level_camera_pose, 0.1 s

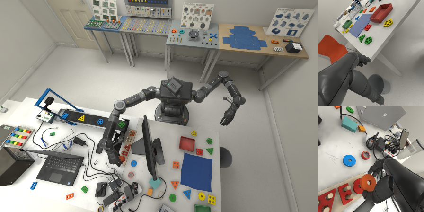R -362 1081 84, 0 100 0, 39 0 -92, 45, tips 15 17 124, 24 77 125, 6 77 125, -10 43 56, -22 42 50. L 572 1090 435, 0 100 -1, 53 0 85, 96, tips 15 12 123, 21 -106 124, 4 -106 125, -13 -107 122, -28 -104 102. Base. Camera 1163, -3 88 47, 100 3 0
R409770271500600500539500408045t500500500i500500500m500500500r500500500l500500500 L643773359500600499553500585096t500500500i500500500m500500500r500500500l500500500 B500500500

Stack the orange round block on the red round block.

R409771271500600500539500408030t502516497i498492499m500492498
